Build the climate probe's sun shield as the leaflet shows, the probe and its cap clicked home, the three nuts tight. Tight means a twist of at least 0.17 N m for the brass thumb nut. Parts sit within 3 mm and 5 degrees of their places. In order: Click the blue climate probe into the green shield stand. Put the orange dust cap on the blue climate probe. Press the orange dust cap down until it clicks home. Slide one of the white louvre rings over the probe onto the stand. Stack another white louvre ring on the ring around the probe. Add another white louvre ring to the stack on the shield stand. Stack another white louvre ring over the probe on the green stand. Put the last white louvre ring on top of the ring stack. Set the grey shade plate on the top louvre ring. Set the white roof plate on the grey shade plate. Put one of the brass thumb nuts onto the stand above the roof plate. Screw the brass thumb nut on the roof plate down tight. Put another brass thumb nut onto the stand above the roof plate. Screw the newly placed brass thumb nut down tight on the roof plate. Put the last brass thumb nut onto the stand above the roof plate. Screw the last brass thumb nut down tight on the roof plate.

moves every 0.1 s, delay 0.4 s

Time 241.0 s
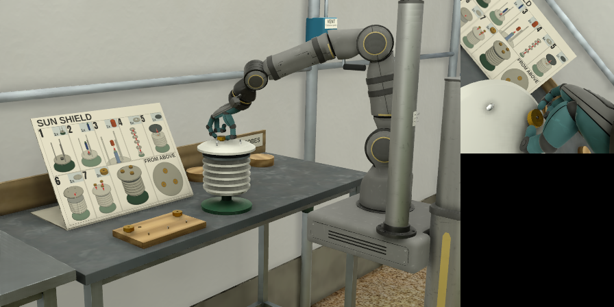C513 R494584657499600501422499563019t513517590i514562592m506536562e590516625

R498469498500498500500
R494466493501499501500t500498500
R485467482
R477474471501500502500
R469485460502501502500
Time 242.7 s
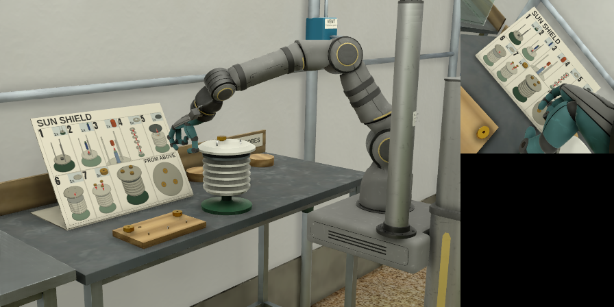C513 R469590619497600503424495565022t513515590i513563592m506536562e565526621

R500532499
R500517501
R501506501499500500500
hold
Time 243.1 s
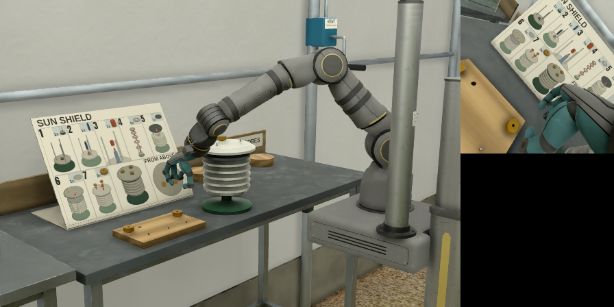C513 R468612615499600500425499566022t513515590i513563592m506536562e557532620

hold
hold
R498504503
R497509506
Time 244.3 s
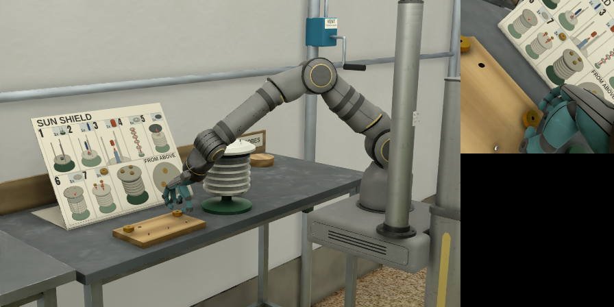C513 R467624616500600499425501566022t513515590i513563592m506536562e553537619

Rt501504500i501495500
hold
Rt501504500i501495500
Rt500503500i500495500
Ri500495500
Rt500502500i500495500
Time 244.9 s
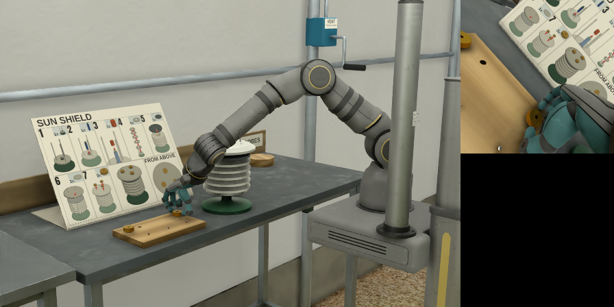C513 R466625616500600500425501566019t514517590i514561592m506536562e553537619

Rt500499500i500499500
Rt500502499i501497498m500500499
Rt500505498i501495497m500500497
Rt500506498
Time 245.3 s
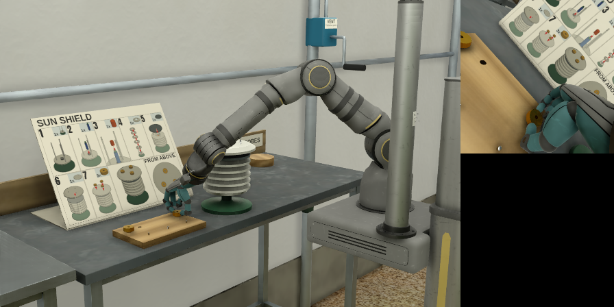C513 R466625616500600499425501566013t514520590i514555592m506536562e553537619

R501495501t500507498i501493497m500500497
R501486501m500500497
R502474499501497501500i501492497
R504463497501493501500m500500497
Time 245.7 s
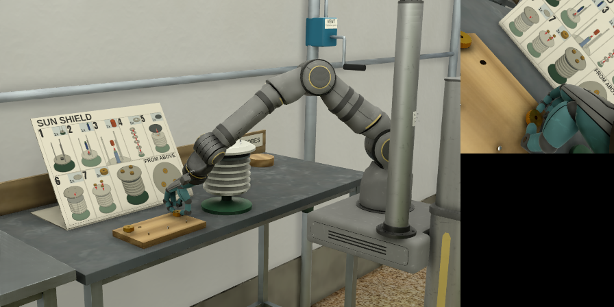C513 R466625616500600499425501566011t514522590i515554591m506536560e553537619

R510454492501488502500
R517448487501483502500
R524446482501480502500m500500498
R528447480501479501500
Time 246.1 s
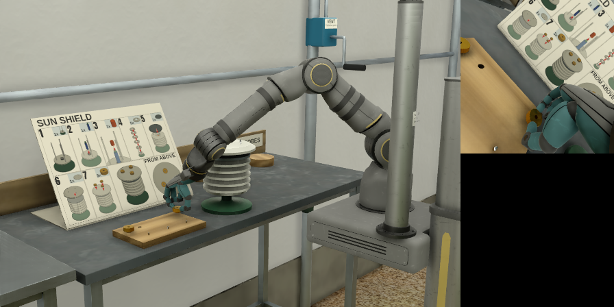C513 R467619616500600500424500564010t514522590i514555592m506536557e556534620

R530449482501478501500
R530452486501478501500m500501499
R529454492500478501500
R527456498500478500500
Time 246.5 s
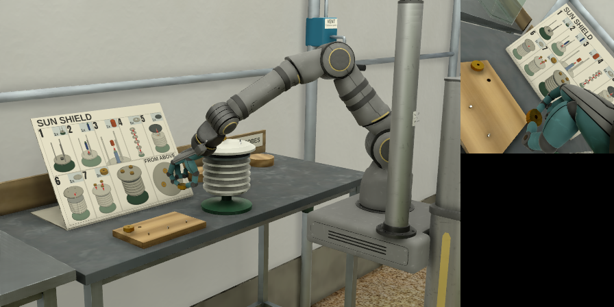C513 R473601610497600501412497547010t514522590i514555592m506536554e570523621

R524458505500478499500
R521460512500477499500
R517463518499477499500
R513466523499477500500
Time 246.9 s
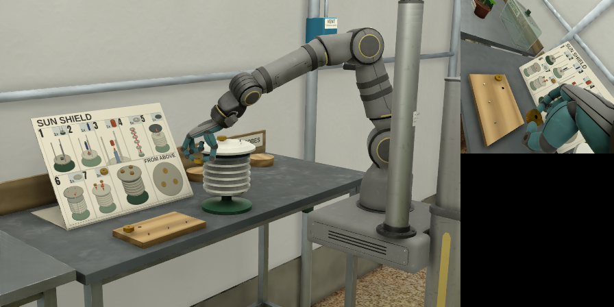C513 R485582605495600501402495517011t514522590i514555592m506537553e588517621

R509471527499477500500
R506476529500477500500
R503482531500478499500
R501488532501478499500
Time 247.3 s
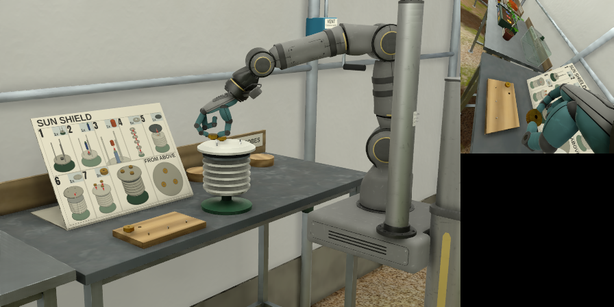C513 R491570610495600500400495493011t514522590i514555592m506537553e598515620

R500493532501479499500
R499498530500479499500
R498502527500480499500
R497507525500481499500
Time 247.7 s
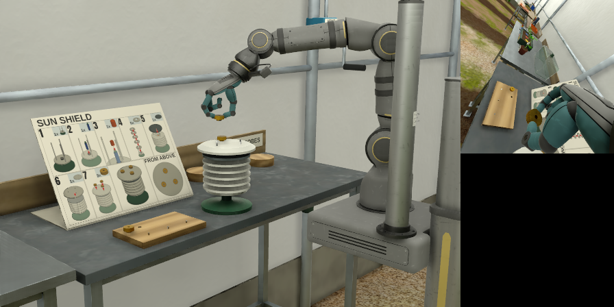C513 R493561620496600498406496465011t514522590i514555592m506537553e595515622

R497510522501481499500
R497514520501481499500
R498516516501481500500
R498518514500481500500
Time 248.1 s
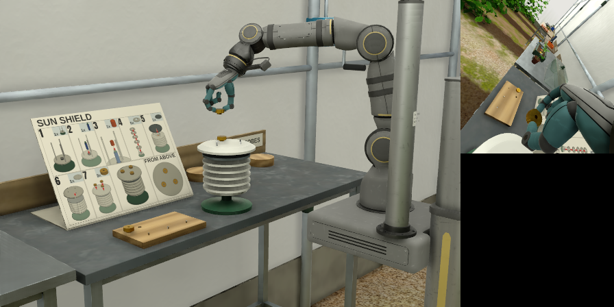C513 R493561630497600498419497442011t514522590i514555592m506537553e588517628

R498519510501480500500
R498521509501479499500
R499522506501478499500
R500521504501479499500
